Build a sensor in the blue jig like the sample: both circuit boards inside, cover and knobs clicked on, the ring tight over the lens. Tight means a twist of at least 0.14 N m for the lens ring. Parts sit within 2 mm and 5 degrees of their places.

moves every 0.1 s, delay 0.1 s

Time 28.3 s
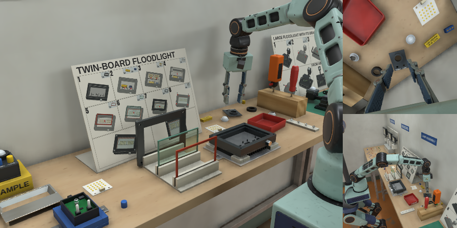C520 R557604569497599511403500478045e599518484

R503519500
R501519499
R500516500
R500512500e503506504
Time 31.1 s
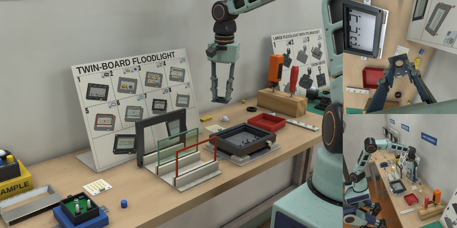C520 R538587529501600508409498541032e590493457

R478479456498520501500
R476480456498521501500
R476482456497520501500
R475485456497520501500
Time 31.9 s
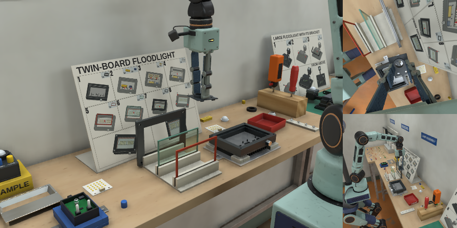C520 R514572487503600502455499589032e581483434

R470497457498520499500e491501500
R470498457499520499500e490502503
R469499457499520500500
R468502457498520500500
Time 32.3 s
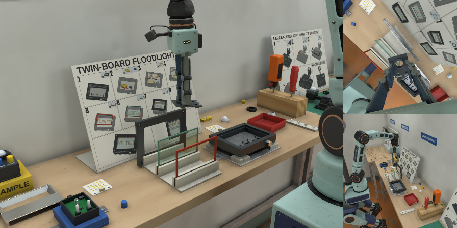C520 R501571468505600500484501599032e576484434

R467505458498521500500
R466509461499520499500
R467512462499518499500
R466515463499518499500
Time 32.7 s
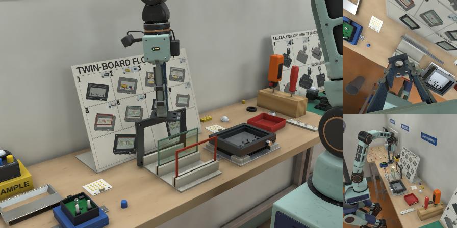C520 R486573450506600497515502599032e565488438

R465516464500518499500
R464518464500518499500
R465518464500518499500
R465518464499518500500
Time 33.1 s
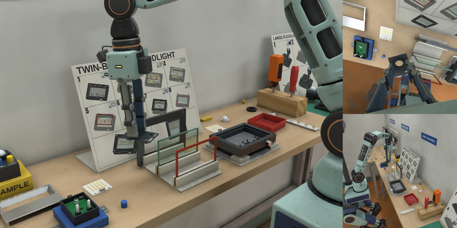C520 R471581434508600495541501591032e549495438

R465518464499518500500
R465518464500518499500
R465517465500518499500
R466517466500517500500e468525487
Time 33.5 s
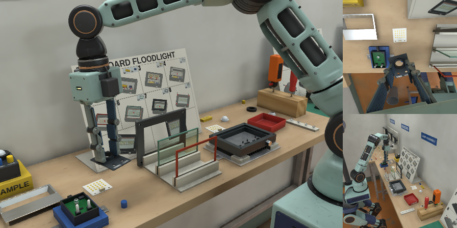C520 R455589418509599492564500576032e532505433

R470517470500516500500
R480518480500511500500
R491517491
R497510498499501501500
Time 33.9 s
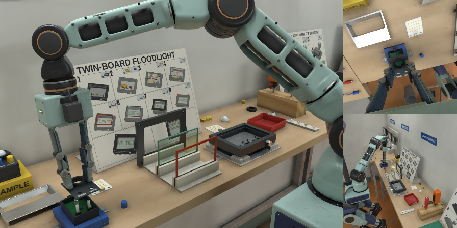C520 R444597407509599491578498563032e523514429

hold
hold
hold
hold
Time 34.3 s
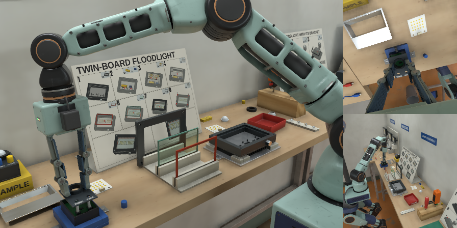C520 R444598407509599490578499562032e523514429

R500501500
R499503500499501500500
R499505500
R500507500500500500500
R501508500
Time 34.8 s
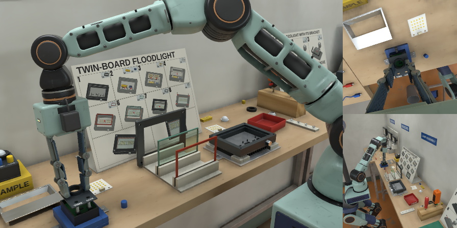C520 R443600407509599489579500562032e522515429

R500508500
R500507500
R500506500
R500505500
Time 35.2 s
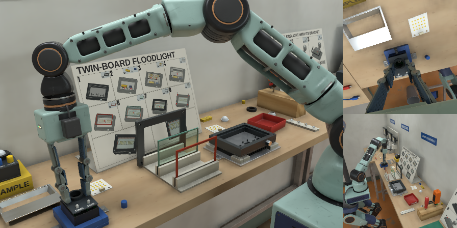C520 R443603407509599490578500562032e522515430

R500505500
hold
hold
R500506500
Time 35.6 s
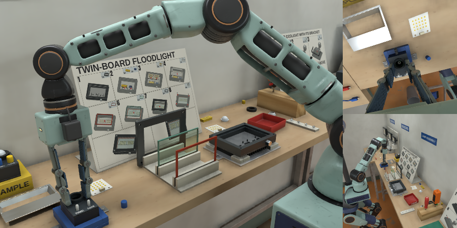C520 R443604407508599490579500562032e522515430

R500508500
R500510500
R500512500
R500513500
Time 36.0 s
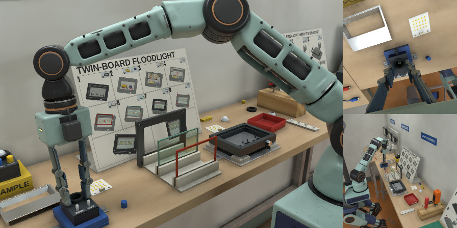C520 R443604407508599490579500562032e521516430

R500513500
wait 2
R500510500
R500507500
R500504500
R500502500
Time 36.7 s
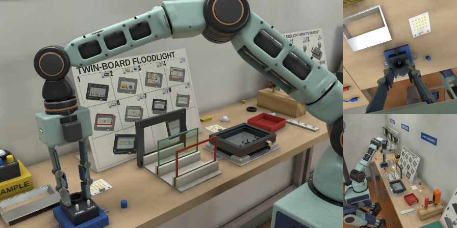C520 R443605407508599490579500562032e522515430

R500501500
hold
hold
R500501500500500500512
hold
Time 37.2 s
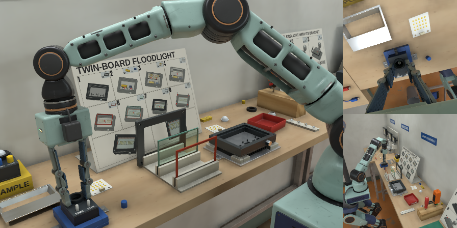C520 R443605407508599490578500562032e522515430

hold
hold
hold
hold
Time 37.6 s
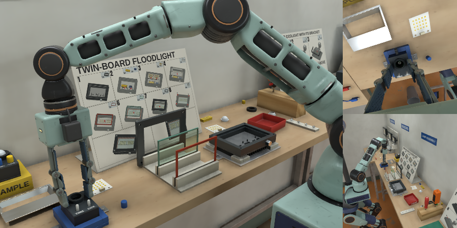C520 R443605407508599490579500562044e522515430

R500496500
R500486500
R503474503500500500484
R507467508
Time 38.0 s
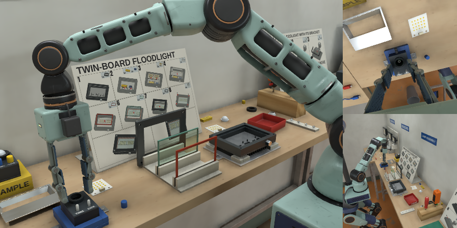C520 R444601407508599490578500562044e522515429

R515469518501501500500
R525480531502502501500
R531487538503502501500e533474516
R532489540503502500500
